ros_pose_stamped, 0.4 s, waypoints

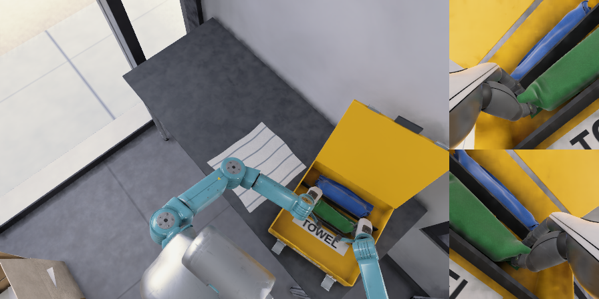R 580 -246 38, 0 0 -100, 99 15 0, 0, tips 16 35 126, 21 49 125, 6 49 126. L 556 -40 39, 0 0 -100, -100 -8 0, 0, tips 17 -38 125, 21 -53 126, 6 -46 125. Base. Camera 125 -30 1339, 25 30 -92, 69 -72 -4
right_pose: {position: {x: 0.5798, y: -0.2461, z: 0.0384}, orientation: {x: -0.653, y: -0.757, z: -0.001, w: 0.001}}
right_gripper: {position: 0.0000}
right_thumb: {thumb_x: 0.0160, thumb_y: 0.0351, thumb_z: 0.1256}
right_index: {index_x: 0.0213, index_y: 0.0492, index_z: 0.1253}
right_middle: {middle_x: 0.0060, middle_y: 0.0486, middle_z: 0.1260}
left_pose: {position: {x: 0.5556, y: -0.0404, z: 0.0386}, orientation: {x: 0.736, y: -0.677, z: 0.002, w: 0.002}}
left_gripper: {position: 0.0000}
left_thumb: {thumb_x: 0.0172, thumb_y: -0.0382, thumb_z: 0.1251}
left_index: {index_x: 0.0210, index_y: -0.0528, index_z: 0.1262}
left_middle: {middle_x: 0.0063, middle_y: -0.0463, middle_z: 0.1253}
base: {forward: 0.0000, left: 0.0000, turn_left: 0.000}

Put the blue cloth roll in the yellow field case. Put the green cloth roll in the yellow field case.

right_pose: {position: {x: 0.5800, y: -0.2459, z: 0.0321}, orientation: {x: -0.650, y: -0.760, z: -0.001, w: -0.003}}
right_thumb: {thumb_x: 0.0185, thumb_y: 0.0703, thumb_z: 0.1096}
right_index: {index_x: 0.0183, index_y: 0.0271, index_z: 0.1142}
right_middle: {middle_x: 0.0049, middle_y: 0.0374, middle_z: 0.1197}
left_pose: {position: {x: 0.5565, y: -0.0393, z: 0.0321}, orientation: {x: 0.736, y: -0.677, z: -0.003, w: -0.003}}
left_thumb: {thumb_x: 0.0194, thumb_y: -0.0705, thumb_z: 0.1098}
left_index: {index_x: 0.0191, index_y: -0.0311, index_z: 0.1154}
left_middle: {middle_x: 0.0056, middle_y: -0.0361, middle_z: 0.1194}
base: {forward: 0.0001, left: 0.0000, turn_left: 0.000}
